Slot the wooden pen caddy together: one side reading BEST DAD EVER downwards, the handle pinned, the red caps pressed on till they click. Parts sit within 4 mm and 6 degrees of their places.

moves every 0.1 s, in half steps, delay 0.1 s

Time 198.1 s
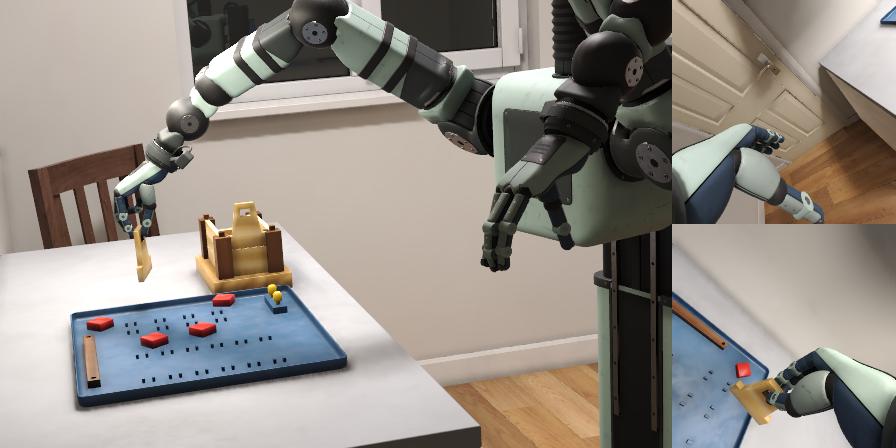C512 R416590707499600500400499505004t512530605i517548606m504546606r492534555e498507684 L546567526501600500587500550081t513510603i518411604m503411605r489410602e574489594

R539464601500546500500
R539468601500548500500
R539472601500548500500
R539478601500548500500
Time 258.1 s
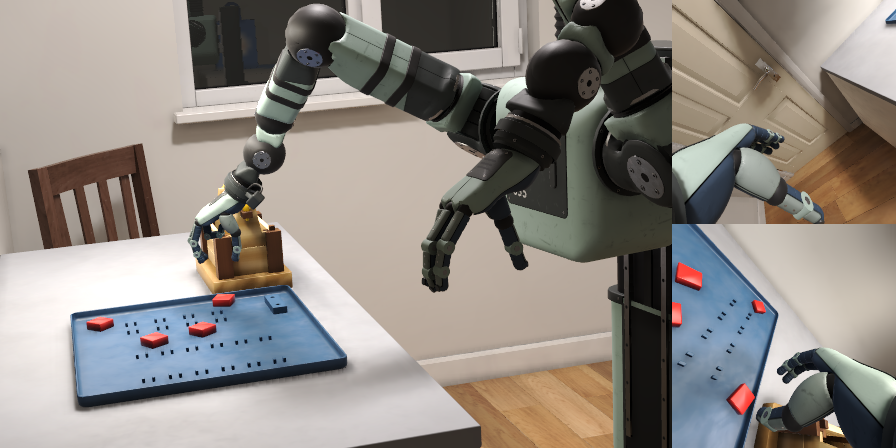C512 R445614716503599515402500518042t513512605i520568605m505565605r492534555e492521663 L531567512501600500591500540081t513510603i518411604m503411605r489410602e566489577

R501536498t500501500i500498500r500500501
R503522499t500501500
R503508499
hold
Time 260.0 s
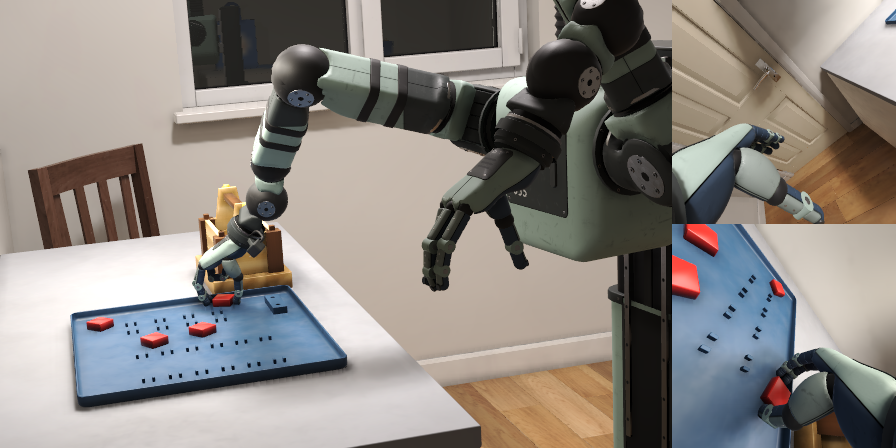C512 R444629716502599516402499521035t513515605i520564605m505562605r492534556e488531663 L531567512501600500591500540081t513510603i518411604m503411605r489410602e565489577

Rt500504500i500495500m500495500
Rt500499500i500495500m500495500
Rt500499500i500495500m500500499
Ri500494500
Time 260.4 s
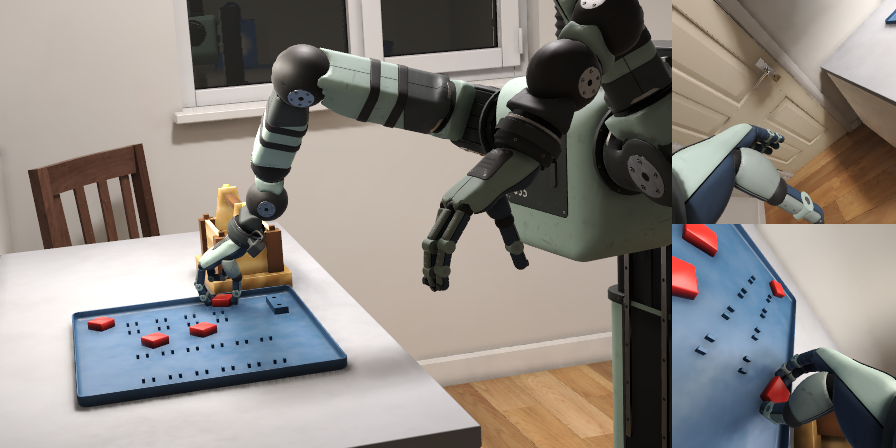C512 R444628716502599516402499521031t513516605i519561606m505558606r492534556e488531663 L531567512501600500591500540081t513510603i518411604m503411605r489410602e565489577

Ri501494500
Ri501494499
Rt500502499i500497499
R502496501t500511498i499496499m500497500r500500499
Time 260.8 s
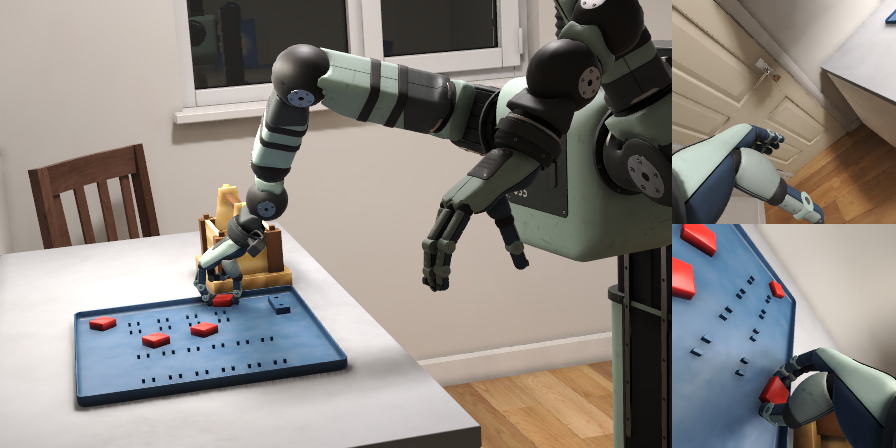C512 R444628716502599516402499521030t513515605i520557606m505559605r492534556e488531663 L531567512500600500591500540081t513510603i518411604m503411605r489410602e565489577

R502484501t501519496i499493498m500494499r500500497
R501460503501504498500t502519496i499491498m500493498
R500434507500512500500
R501418517500524500500i498490497m500492497r500500498
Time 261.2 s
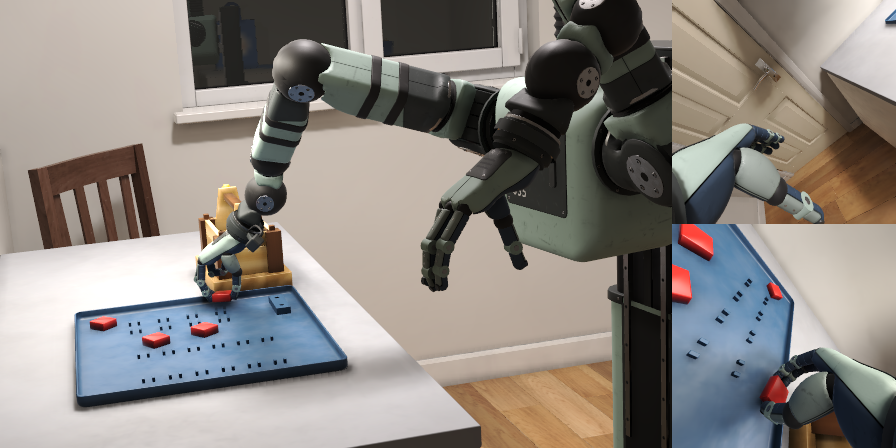C512 R444623716504599516403500523027t513518604i520557606m505558605r492534553e491524662 L530567512501600500591500540081t513510603i518411604m503411605r489410602e566489577

R500412526502536501500r500500498
R497418531501544503500r500500498e525466478
R495428535499550502500
R497442536500550500500m499493498r500500498
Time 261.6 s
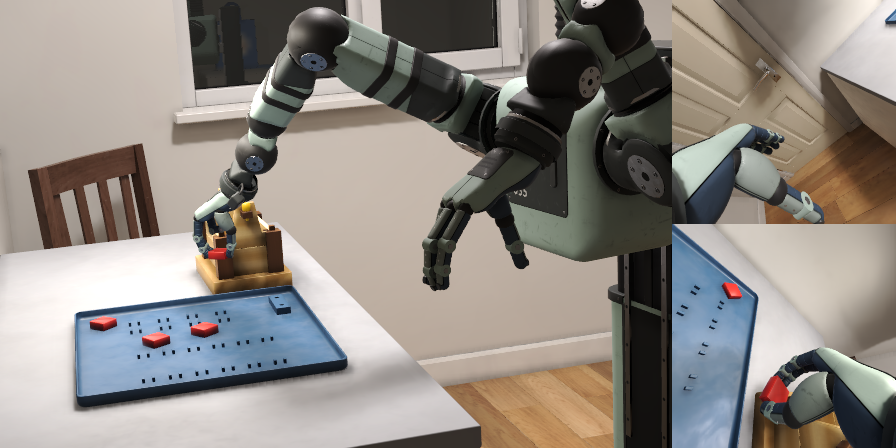C512 R444605722507599514413499550027t513518604i519557605m506558605r492534551e496516658 L531567512500600500591500540081t513510603i518411604m503411605r489410602e566489577

R497452536502550501500
R498462534502550501500
R498468534501550503500r500501498
R498478534501546503500
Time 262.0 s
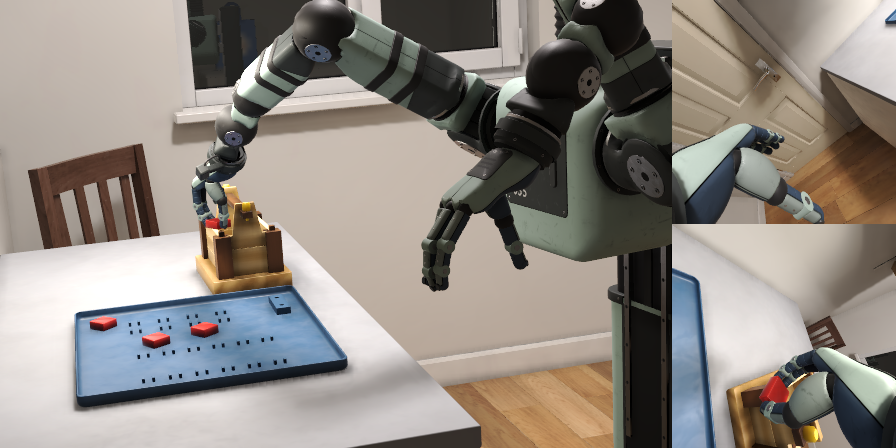C512 R443595730511599511439498579027t513518604i519557605m505558605r492534550e497514659 L531567512501600500591500540081t513510603i518411604m503411605r489410602e565489577

R499492532502542501500
R500510526500536500500
R500526519500526500500r500501499
R501530510502516501500
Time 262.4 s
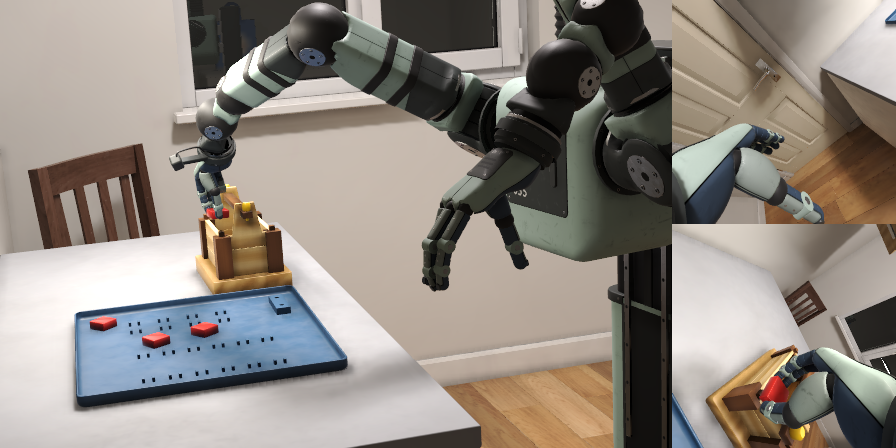C512 R443595736513599508466497594027t513518604i519557605m505558605r492535548e494518664 L531567512501600500591500540081t513510603i518411604m503411605r489410602e566489577

R502526504
R503516499
R503506499
hold
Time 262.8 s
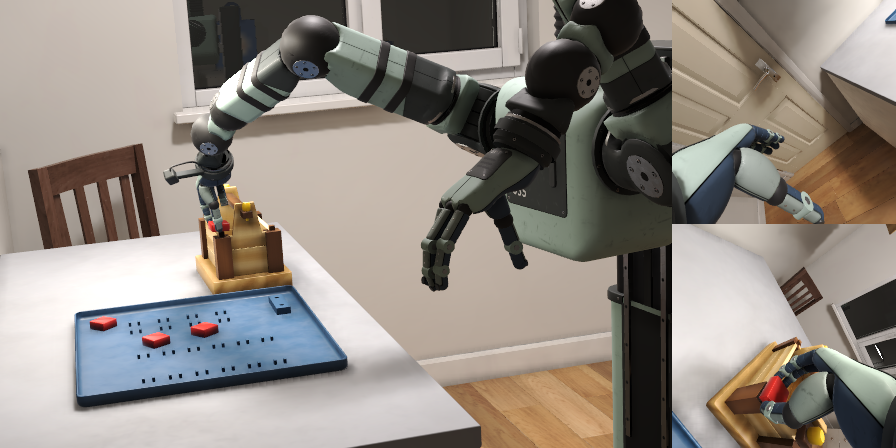C512 R442600737513599508470496595027t513518604i519557605m505558605r492536547e492521664 L531567512501600500591500540081t513510603i518411604m503411605r489410602e566489577

hold
hold
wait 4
R503498502501504498500
R504496505505508496500
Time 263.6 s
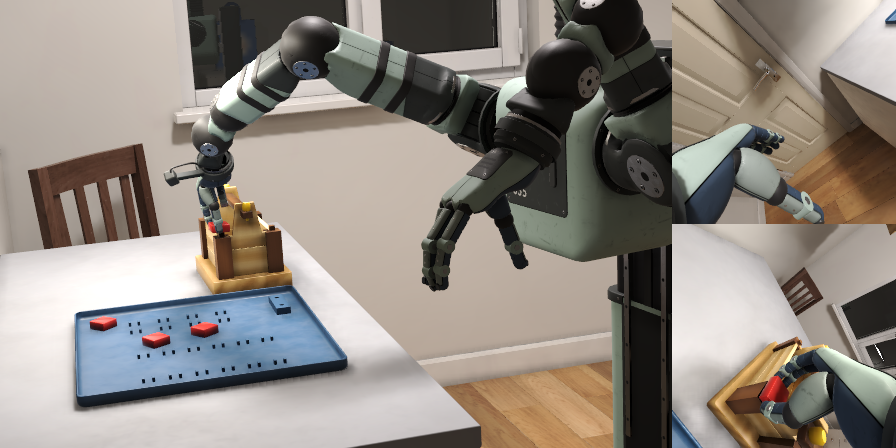C512 R442600737513599508471496596027t513518604i519557605m505558605r492536547e492521665 L531567512501600500591500540081t513510603i518411604m503411605r489410602e566489577

R502498504
R502502501
R505506503
R505506503
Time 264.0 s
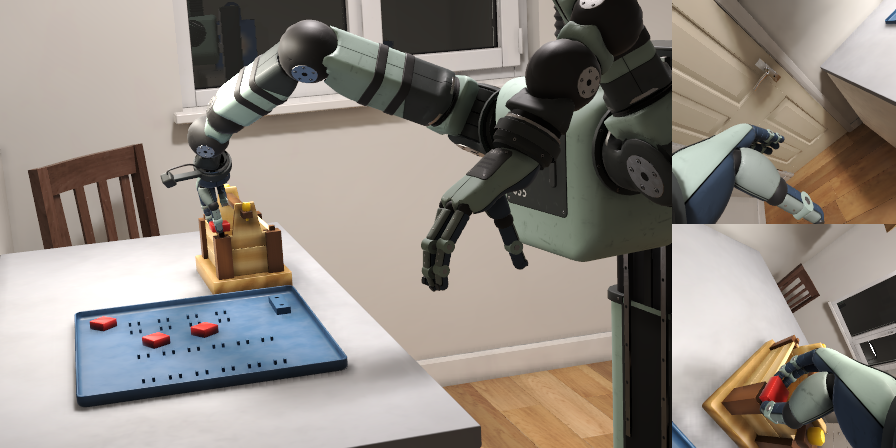C512 R443600738515598509474495596027t513518604i519557605m505558605r492536547e491522665 L531567512501600500591500540081t513510603i518411604m503411605r489410602e566489577

R504504500
R503504499
R501502498
R501502498
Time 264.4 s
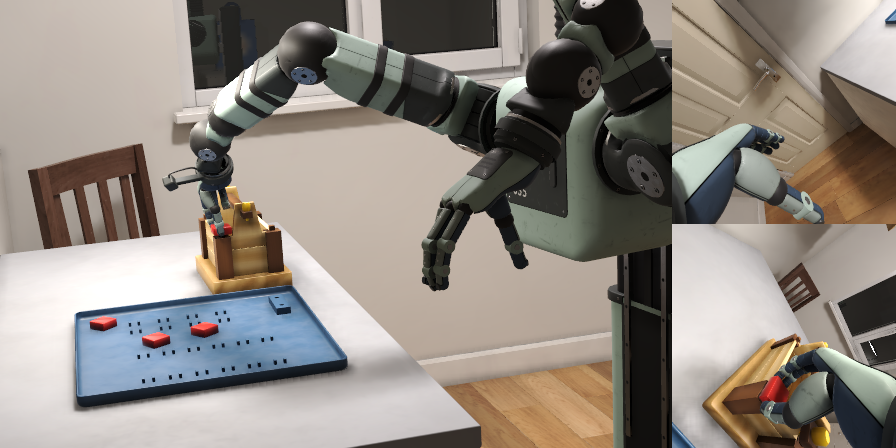C512 R443602738515598509474495596027t513518604i519557605m505558605r492536547e491523665 L531567512501600500591500540081t513510603i518411604m503411605r489410602e566489577

R503500499
hold
Rt500518496m500493497
hold
